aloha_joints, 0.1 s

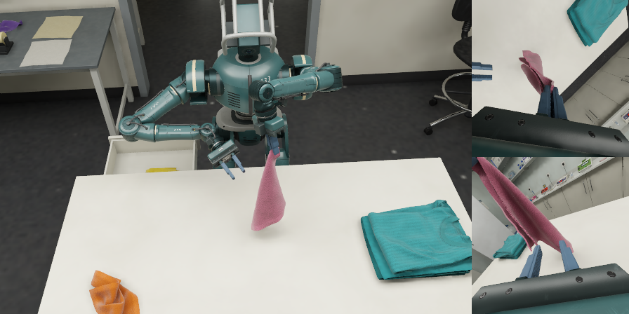R joints 69 55 -91 143 -6 -57 -80, 428 -64 1018, 82 51 -25, 44 -85 -30, 35. L joints 125 10 -95 67 -79 104 -1, 523 62 1221, 28 19 -94, 78 53 34, 3. Torso joints 384. Base. Camera 1593 -52 2281, -70 -1 -71, 3 100 -4
[2.180, 0.173, -1.660, 1.174, -1.375, 1.822, -0.021, 0.02, 1.196, 0.955, -1.596, 2.491, -0.105, -0.997, -1.393, 0.31, 0.384, 0.000, 0.000, 0.000]

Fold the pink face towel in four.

[2.178, 0.160, -1.667, 1.145, -1.378, 1.830, -0.005, 0.00, 1.171, 0.945, -1.635, 2.475, -0.216, -0.956, -1.448, 0.31, 0.384, 0.000, 0.000, 0.000]
